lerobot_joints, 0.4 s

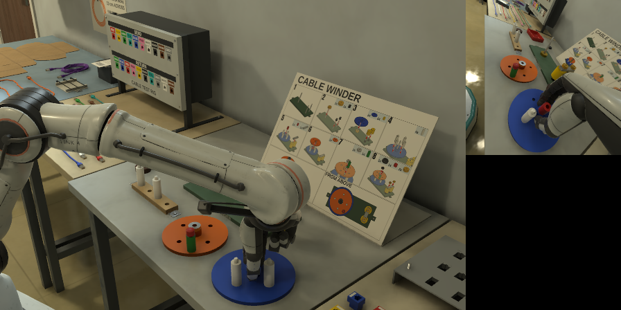R joints 69 26 82 6 100 -133, 377 -453 31, -3 8 -100, 89 45 1, 24, tips 22 44 175, 33 90 177, 9 90 177, -14 57 91, -30 56 82. Torso joints 307. Base. Camera -357 -873 700, 76 48 -45, 52 -85 -2
{"j1.pos": 68.6, "j2.pos": 25.9, "j3.pos": 81.9, "j4.pos": 6.3, "j5.pos": 99.8, "j6.pos": -132.8, "grip.pos": 18, "thumb_x.pos": 22.1, "thumb_y.pos": 44.4, "thumb_z.pos": 175.2, "index_x.pos": 33.4, "index_y.pos": 90.0, "index_z.pos": 177.2, "middle_x.pos": 9.0, "middle_y.pos": 90.4, "middle_z.pos": 176.8, "ring_x.pos": -14.1, "ring_y.pos": 57.4, "ring_z.pos": 90.9, "little_x.pos": -30.1, "little_y.pos": 56.2, "little_z.pos": 82.3, "t1.pos": 306.5, "forward.pos": 0.0, "left.pos": 0.0, "turn_left.pos": 0.0}

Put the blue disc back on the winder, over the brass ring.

{"j1.pos": 68.6, "j2.pos": 26.0, "j3.pos": 81.8, "j4.pos": 6.2, "j5.pos": 99.9, "j6.pos": -133.0, "grip.pos": 17, "thumb_x.pos": 21.3, "thumb_y.pos": 45.6, "thumb_z.pos": 176.7, "index_x.pos": 33.3, "index_y.pos": 89.1, "index_z.pos": 177.8, "middle_x.pos": 9.0, "middle_y.pos": 87.9, "middle_z.pos": 177.7, "ring_x.pos": -14.1, "ring_y.pos": 57.7, "ring_z.pos": 93.5, "little_x.pos": -29.6, "little_y.pos": 55.3, "little_z.pos": 84.4, "t1.pos": 306.5, "forward.pos": -0.1, "left.pos": 0.0, "turn_left.pos": 0.0}
